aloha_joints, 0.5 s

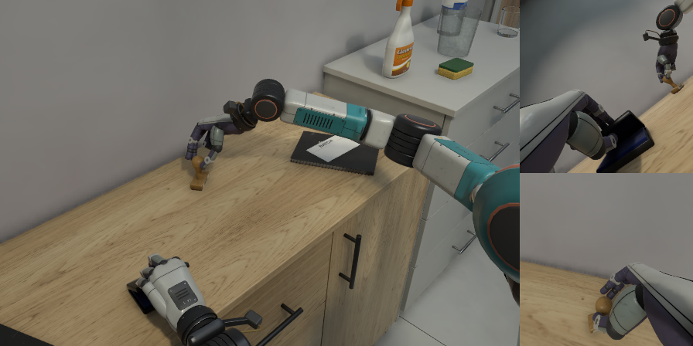R joints 78 67 -52 75 71 -55 56, 699 -485 68, 36 44 -83, 77 -63 0, 33, tips 15 23 122, 23 71 123, 6 70 123, -9 31 79, -19 33 71. L joints 47 5 -36 94 26 -25 1, 672 -138 48, 62 -57 -54, -40 37 -84, 13, tips 15 -34 122, 24 -61 123, 7 -61 123, -9 -32 78, -18 -32 70. Torso joints 223. Camera 398 439 689, 14 -81 -57, -99 -17 0
[0.820, 0.083, -0.629, 1.648, 0.459, -0.444, 0.013, 0.14, 0.015, -0.034, 0.122, 0.024, -0.061, 0.123, 0.007, -0.061, 0.123, -0.009, -0.032, 0.078, -0.018, -0.032, 0.070, 1.363, 1.170, -0.911, 1.313, 1.244, -0.953, 0.977, 0.35, 0.015, 0.023, 0.122, 0.023, 0.071, 0.123, 0.006, 0.070, 0.123, -0.009, 0.031, 0.079, -0.019, 0.033, 0.071, 0.223]

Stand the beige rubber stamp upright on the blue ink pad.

[0.820, 0.082, -0.631, 1.646, 0.460, -0.443, 0.013, 0.07, 0.015, -0.038, 0.121, 0.024, -0.059, 0.122, 0.007, -0.057, 0.123, -0.009, -0.031, 0.077, -0.018, -0.033, 0.070, 1.361, 1.171, -0.911, 1.312, 1.244, -0.951, 0.978, 0.29, 0.015, 0.024, 0.122, 0.023, 0.063, 0.123, 0.006, 0.069, 0.123, -0.009, 0.031, 0.078, -0.018, 0.033, 0.071, 0.223]
